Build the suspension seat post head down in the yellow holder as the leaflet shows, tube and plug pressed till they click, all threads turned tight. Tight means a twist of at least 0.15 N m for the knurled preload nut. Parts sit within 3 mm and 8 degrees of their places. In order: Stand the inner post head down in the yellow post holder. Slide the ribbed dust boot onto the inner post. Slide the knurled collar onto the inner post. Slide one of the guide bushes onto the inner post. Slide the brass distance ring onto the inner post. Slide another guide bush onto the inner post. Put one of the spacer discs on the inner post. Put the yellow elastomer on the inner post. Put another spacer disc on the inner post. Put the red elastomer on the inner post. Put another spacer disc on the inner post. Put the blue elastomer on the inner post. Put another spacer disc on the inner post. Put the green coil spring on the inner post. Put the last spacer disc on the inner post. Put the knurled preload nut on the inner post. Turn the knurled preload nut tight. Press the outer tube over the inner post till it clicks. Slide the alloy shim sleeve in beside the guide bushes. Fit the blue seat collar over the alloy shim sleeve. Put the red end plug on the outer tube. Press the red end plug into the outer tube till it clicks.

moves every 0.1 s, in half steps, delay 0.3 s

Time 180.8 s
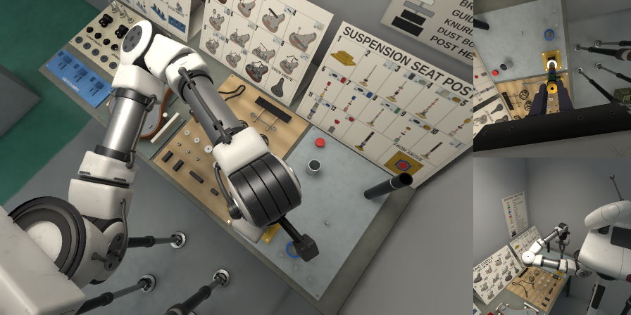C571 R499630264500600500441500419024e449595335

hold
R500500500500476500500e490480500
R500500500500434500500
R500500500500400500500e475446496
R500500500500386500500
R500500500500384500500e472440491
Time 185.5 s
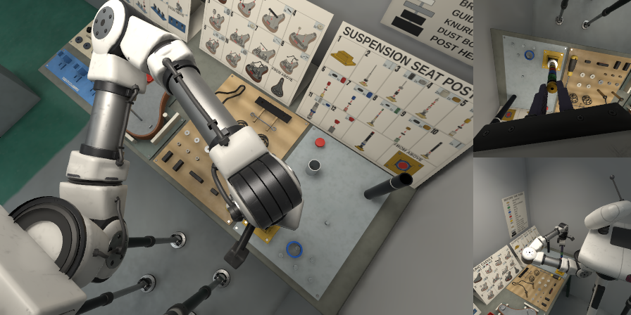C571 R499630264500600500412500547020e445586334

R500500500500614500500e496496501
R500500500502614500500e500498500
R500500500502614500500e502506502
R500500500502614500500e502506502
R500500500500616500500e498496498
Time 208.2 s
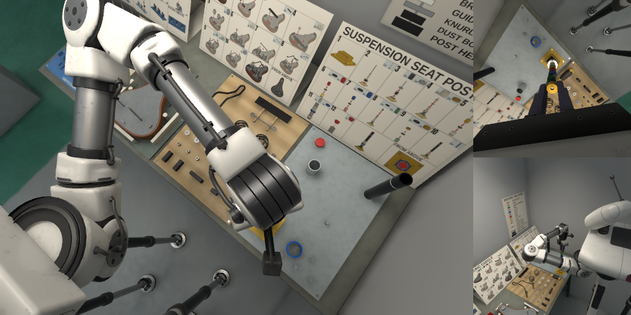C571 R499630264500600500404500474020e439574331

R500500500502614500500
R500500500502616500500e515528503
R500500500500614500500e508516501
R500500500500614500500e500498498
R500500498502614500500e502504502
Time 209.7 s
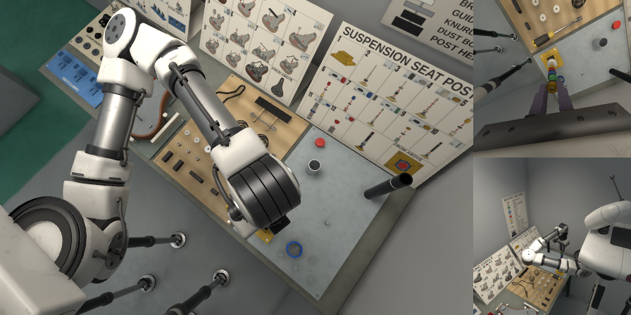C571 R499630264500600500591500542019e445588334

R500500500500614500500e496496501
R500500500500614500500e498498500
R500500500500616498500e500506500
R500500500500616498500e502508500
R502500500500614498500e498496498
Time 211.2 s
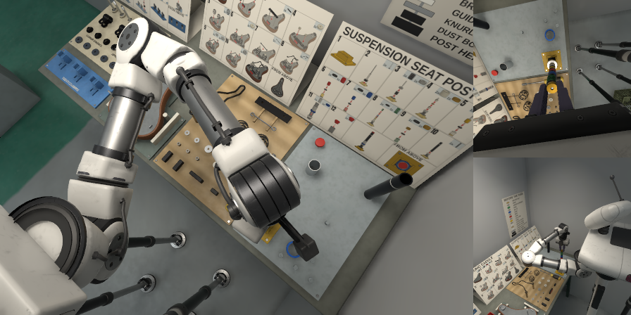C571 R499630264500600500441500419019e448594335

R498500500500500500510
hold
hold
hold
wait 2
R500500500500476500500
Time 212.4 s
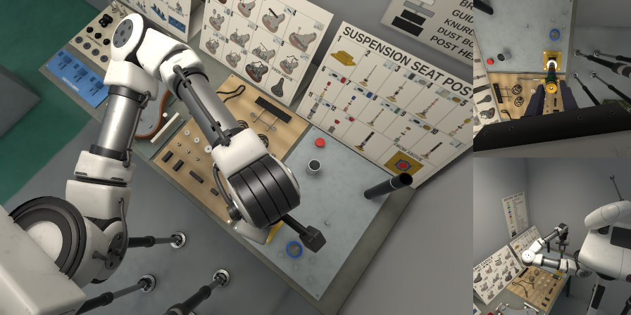C571 R499631264500600500476500403029e445588334

R500500500500390500500
R500500500500392500500e489474494
R500498500500392498500e498496498
R502500500500392498500e500500500
R500500500498390500500e502506502
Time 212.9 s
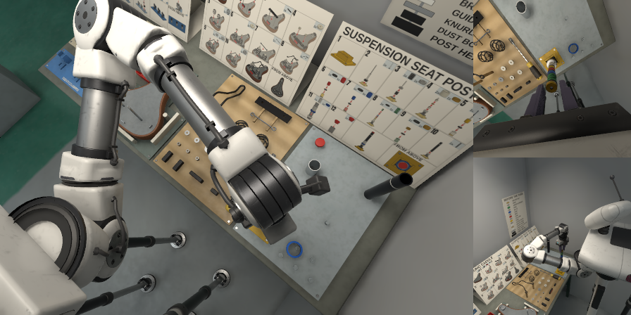C571 R499631264500600500566500424029e440576332

R500500500498390500500e500500500
R500500500498390500500e502506502
R500500500500392500500
R500500500500392500500e500498500
R500500500500390500500e502502500
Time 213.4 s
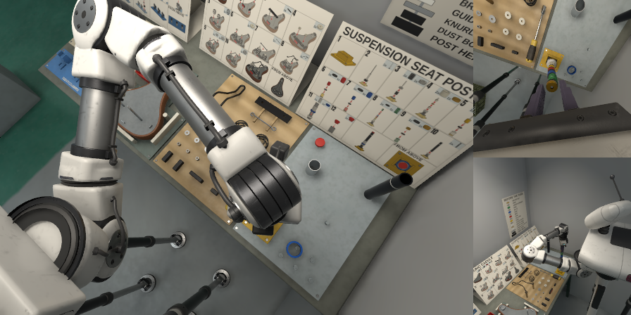C571 R499631264500600500599500511029e440576332

R500500500498390500500e502506502
R500500500498392500500e502506502
R500500500500392500500e500498500
R500500500500392500500e502502500
R500500500498390500500e500502500
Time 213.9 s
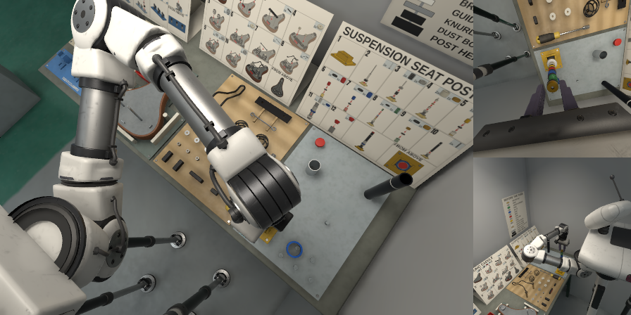C571 R499630264500600500548500587029e440576332

R500500500498390500500e500504502
R500500500500390500500e498492498
R500500500500392500500e498492498
R500500500500392500500e500502502
R500500500498390500500e498502502
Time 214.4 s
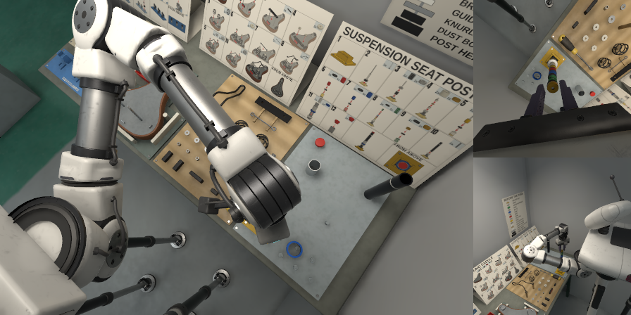C571 R499631264500600500456500590029e440576332

R500500500498414500500e500502500
R500500500500454500500
hold
hold
R500500500500502500471
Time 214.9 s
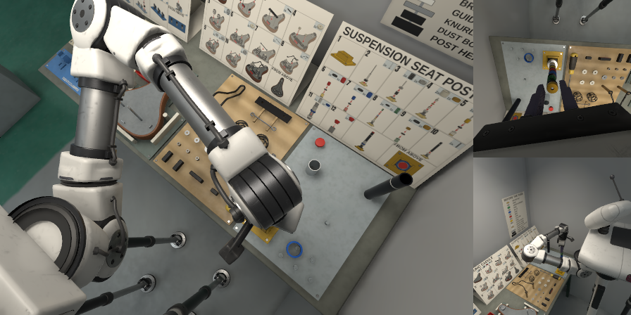C571 R499631264500600500406500534029e440576332

hold
hold
hold
hold
hold
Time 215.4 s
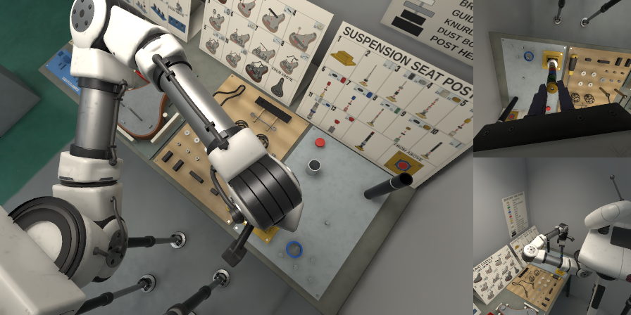C571 R499631264500600500406500533021e440575331

R500500500500522500500
R500500500500564500500
R500500500500596500500
R500500500500606500500
R500500500500608500500e522550508
R500500498500610500500e509518503
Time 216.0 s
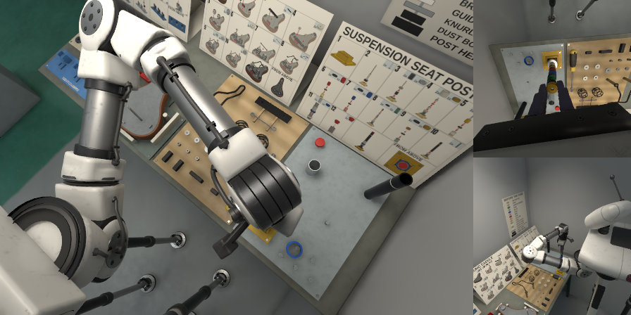C571 R499631264500600500425500566021e443582333

R500500500500610500500e504512501
R500500500500608500500e498500500
R500500500500608500500e496496501
R500500500500608498500e496496499
R500500498502610498500e500500500
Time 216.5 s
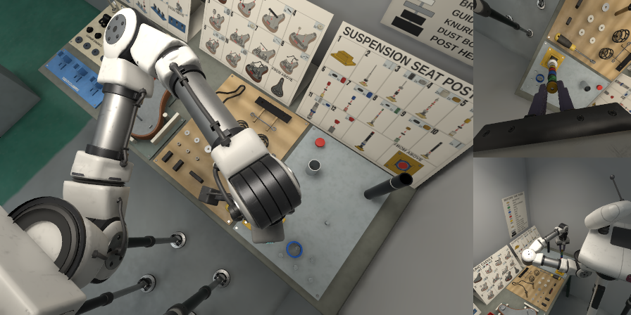C571 R499631264500600500510500599021e445588334

R500500500502610500500e502500500
R500500500502610500500e502502500
R500500500500608500500e500502500
R500500500500608500500e496492499
R500500500502608500500e502500500
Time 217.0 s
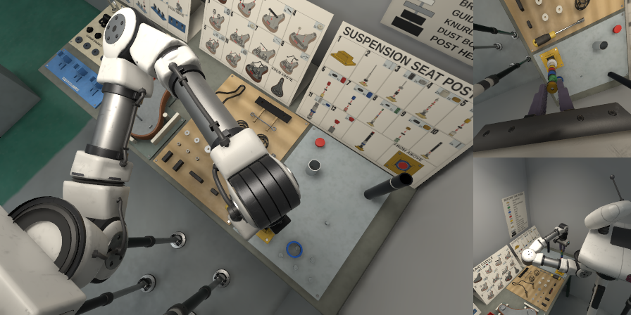C571 R499631264500600500587500548021e445588334

R500500500502610498500e498500500
R502500500500610498500e502510502
R500500500500610500500e498498500
R500500500500608500500e504506499
R500500500502610500500e498496500
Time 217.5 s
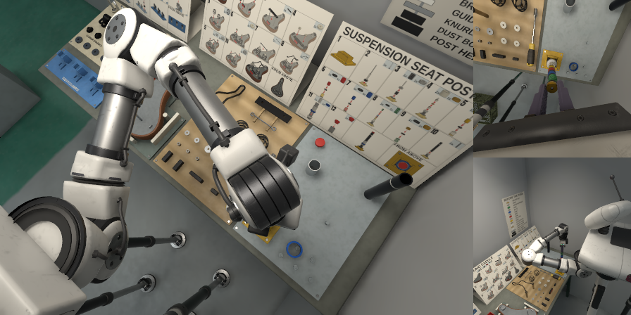C571 R499631264500600500590500456020e445588334

R500500500502610500500e502502500
R500500500500610500500e496492499
R500500500500612500500e502510502
R500500500500612500500e500506502
R500500498500612500500e508514501
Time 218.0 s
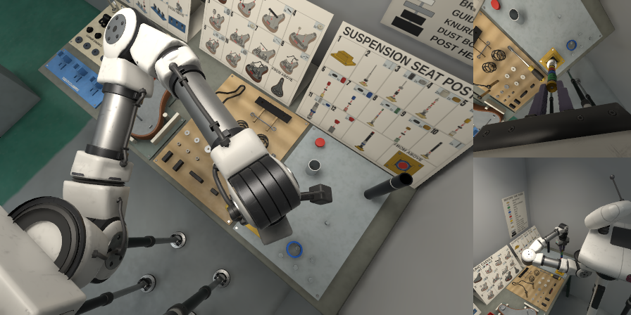C571 R499631264500600500517500402020e445588334

R500500500502588500500
R500500500500548500500
hold
hold
hold
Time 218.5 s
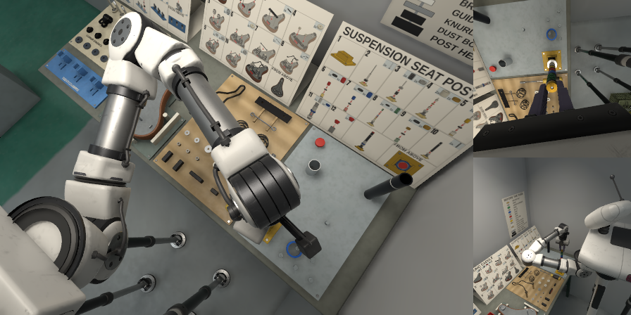C571 R499631264500600500443500418020e447591335

hold
R500500498500502500514
hold
hold
hold
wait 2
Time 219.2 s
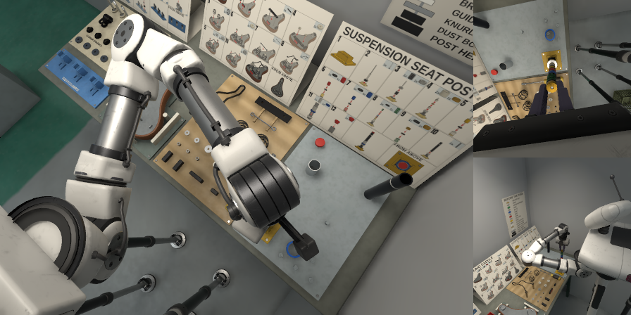C571 R499631264500600500443500418024e447591335

hold
hold
R500500500500454500500e489472496
R500500500500408500500e477448494
R500500500500384500500
R500500500498382500500e472440489
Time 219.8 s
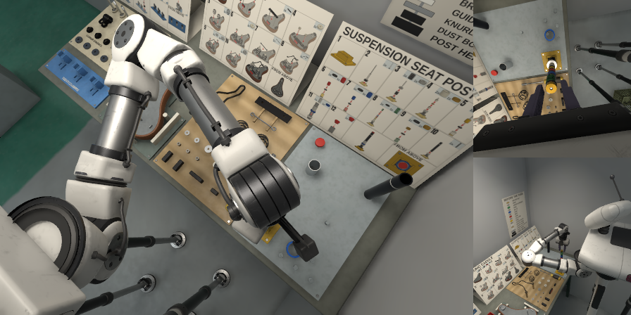C571 R499631264500600500451500413034e446590334

R500500500498382500500
R500500500500382500500e484466493
R500500500500382500500e493486497
R502500500498382498500e496496499
R500500500500382498500e498500500
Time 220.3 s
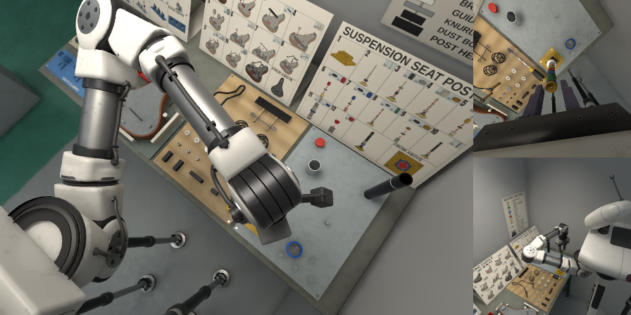C571 R499631264500600500549500413034e440576332

R500500500500382500500e500504502
R500500500498382500500e502506502
R500500500498382500500e502506502
R500500500500382500500e500494498
R500500500500382500500e502500500
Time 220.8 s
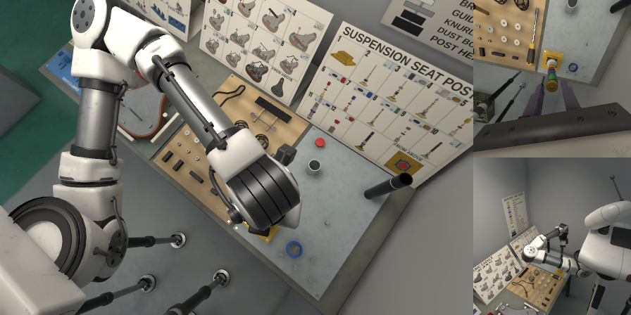C571 R499631264500600500600500499034e440576332

R500500500498382500500e498496498
R500500500498382500500e500500500
R500500502500382500500e500500500
R500500500500382500500e502502502
R500500500498382500500e502506502
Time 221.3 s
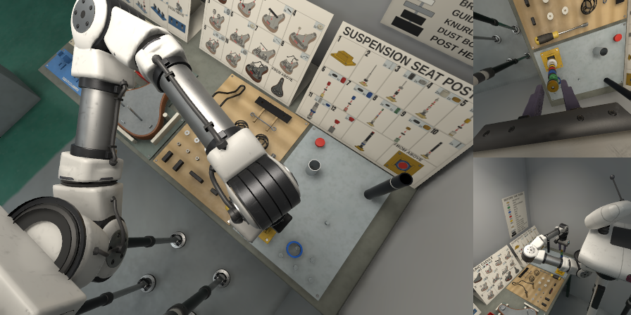C571 R499631264500600500552500585034e440576332

R502498500498390500509e502500500
R509494503498424502500
R519488507499462504500
R542484517496480509500
R564482527494478511500
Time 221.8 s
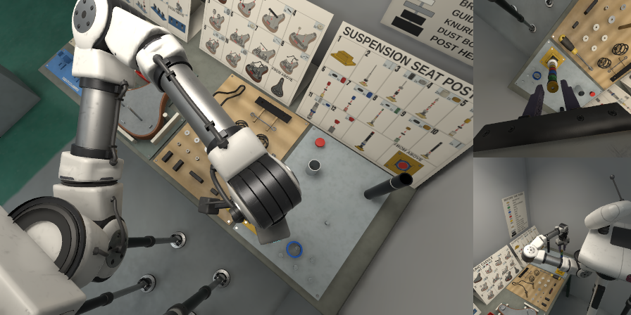C571 R500630264499600500463500593042e440576331

R578486537490472514500
R580490540491468516500
R577498543489466516500
R573506542488466514500
R564512541488466512500
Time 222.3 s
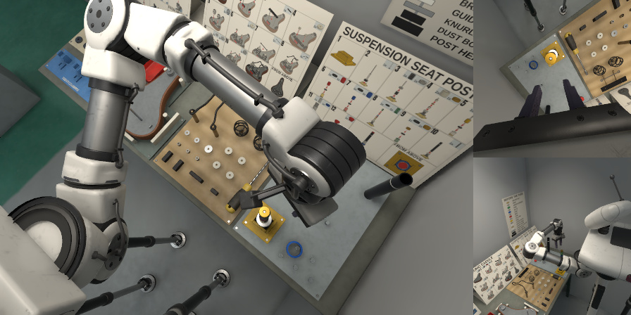C571 R515626271489599492442500582043e449575329

R560516538488466512500
R555522537486466511500e526522497
R551528533485466509500
R549532534485466509500
R548536530485466509500
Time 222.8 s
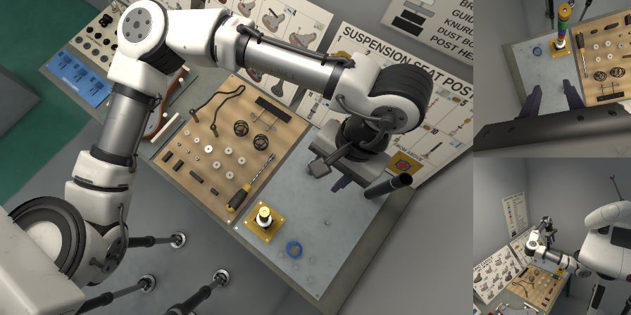C571 R532630281482596477421500561043e459581328

R548538528485464507500
R545542524485464505500
R545546522485466505500
R544550520482466503500e513542502
R548554516482464503500e510540500
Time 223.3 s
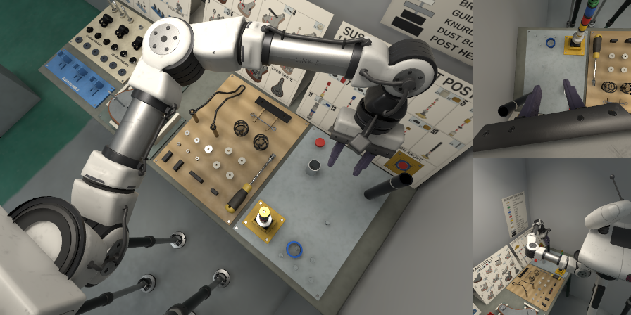C571 R544639289485590459406500534043e464591328

R549554513484464501500
R552556509484466501500
R554558508484466499500
R560564503484464499500
R563564499483464497500
